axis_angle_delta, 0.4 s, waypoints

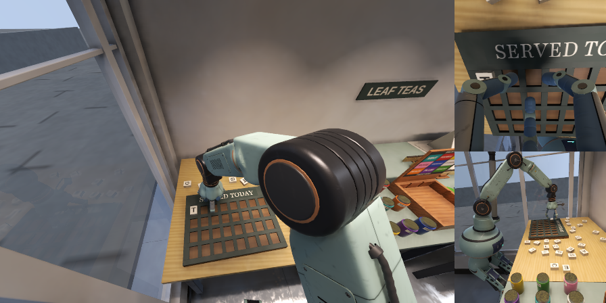R 400 326 68, 1 4 -100, -29 -96 -4, 41, tips 0 -29 146, 25 14 146, -25 14 146. Base. Camera 62 220 671, 74 9 -66, 12 -99 0

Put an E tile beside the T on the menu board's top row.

position: 5.5 -13.4 0.4; rotation: -0.30 0.10 -0.95 7.1; gripper: 4.2; thumb: 0.0 -0.1 0.0; index: 0.0 0.0 0.0; middle: 0.0 0.0 0.0
base: 0.0 0.0 0.0
